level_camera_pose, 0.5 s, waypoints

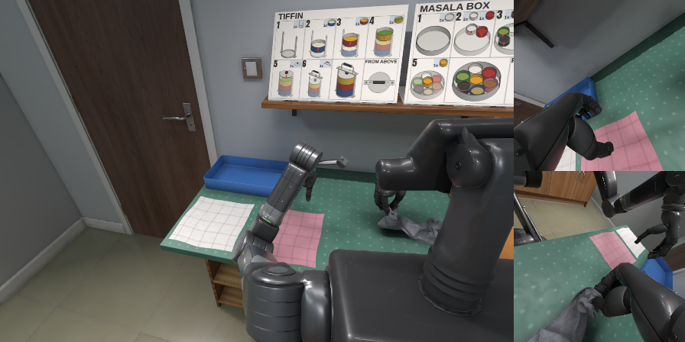R 385 621 665, 4 100 1, -99 4 -13, 0, tips 14 39 124, 23 51 126, 3 47 125, -12 47 122, -28 49 110. L 136 577 734, 0 100 0, -14 0 -99, 60, tips 15 -9 124, 21 -84 126, 4 -84 125, -12 -85 122, -28 -87 109. Base. Camera 1509, -4 55 83, 100 7 0
R596655416504600501401504487000t500500500i500500500m500500500r500500500l500500500 L534644434500600500486500401060t500500500i500500500m500500500r500500500l500500500 B500500500

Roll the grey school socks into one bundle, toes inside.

R580666408507600504413508450000t504526488i497483492m501493496 B500499500
